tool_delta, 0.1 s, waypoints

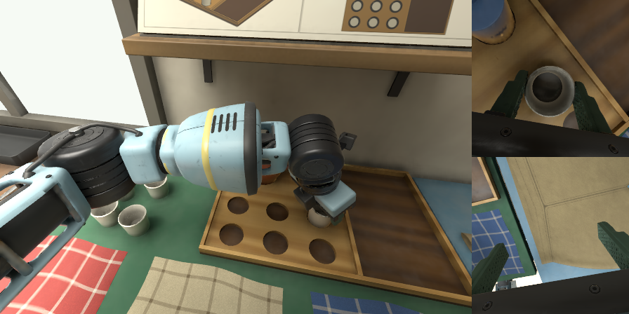R 522 178 48, 0 100 0, 98 0 -20, 110. L 185 371 276, 38 91 19, 46 -1 -89, 54. Base. Head 12 40. Camera 1204, 0 64 76, 100 0 0

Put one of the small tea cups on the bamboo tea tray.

L498500504500500500498 B500500500
